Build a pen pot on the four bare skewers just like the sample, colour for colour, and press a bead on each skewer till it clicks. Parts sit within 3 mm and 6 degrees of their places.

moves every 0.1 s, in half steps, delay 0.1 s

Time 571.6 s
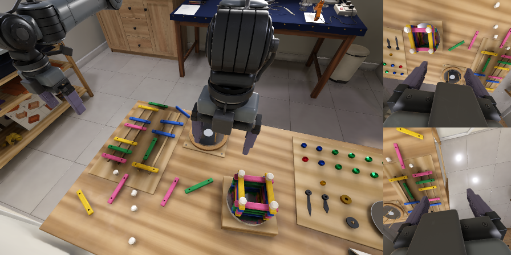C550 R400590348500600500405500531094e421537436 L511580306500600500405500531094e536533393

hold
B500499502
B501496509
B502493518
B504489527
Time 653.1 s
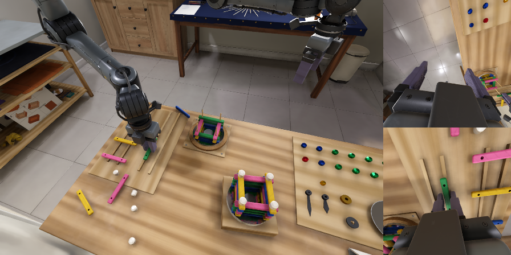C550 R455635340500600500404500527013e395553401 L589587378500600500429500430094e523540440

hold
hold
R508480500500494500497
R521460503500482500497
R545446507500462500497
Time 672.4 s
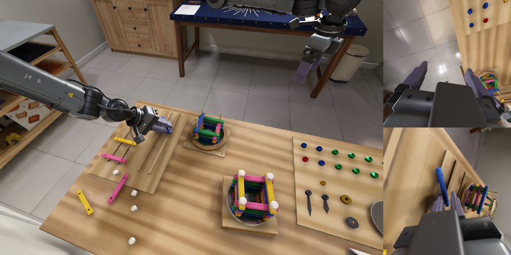C550 R470632363566571527565429527020e391520318 L589586378500600500429500430094e523540440

R487486497495500514500
R495492505491500527500
R499496513485500543500
R502496516480500551500
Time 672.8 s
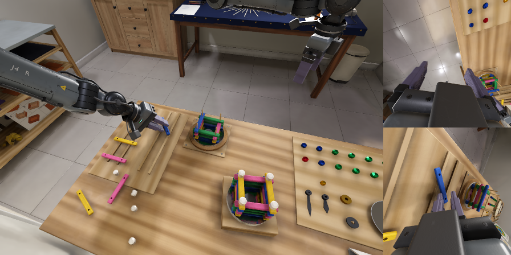C550 R467629363557579523573439529020e391515315 L588587378500600500429500430094e523540440

R502494516479500553500e598492497
R500494516477500554500
R504492514476498552500
R501492510482500542500
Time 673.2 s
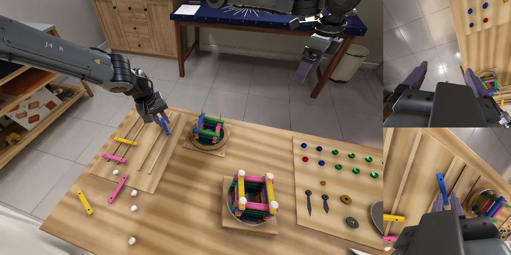C550 R467628366522597509590476536020e410513314 L589587378500600500429500430094e523540440

R501492504489500528500
R498496501494500516500
hold
hold
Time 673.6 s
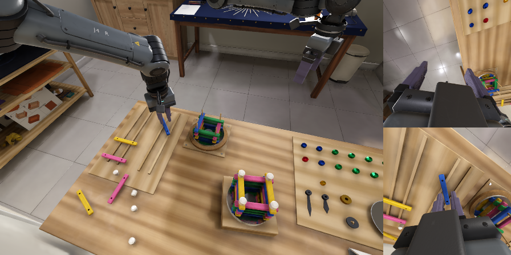C550 R467626367500600500593500538020e425516320 L589587378500600500429500430094e523540440

hold
hold
R501500502e480518503
Re456538512
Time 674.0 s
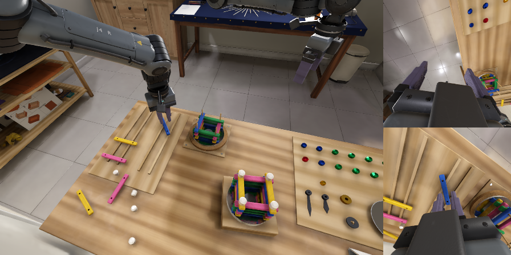C550 R467626368500600500593500538020e426516320 L589587378500600500429500430094e523540440

Re445546519
Re446546523
Re449546528
Re450544532
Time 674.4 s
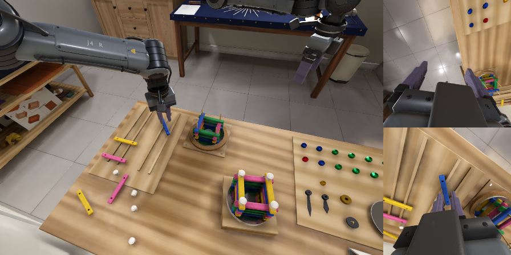C550 R467626368500600500593500538020e415525324 L589587378500600500429500430094e523540440

Re454542537
Re457542540
Re460540544
Re463538547
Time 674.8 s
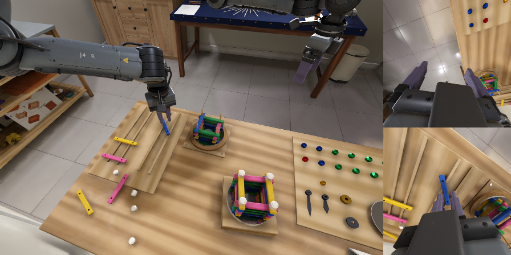C550 R467626368500600500593500538020e405535332 L589587378500600500429500430094e523540440

Re466536550
Re469536554
Re470534558
Re473530561
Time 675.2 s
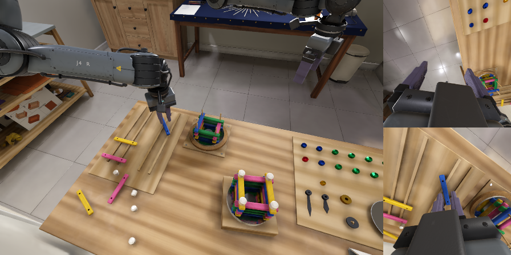C550 R467626368500600500593500538020e398543343 L589587378500600500429500430094e523540440

Re475528562
R502500499e478526564
Re480522565
Re482518565
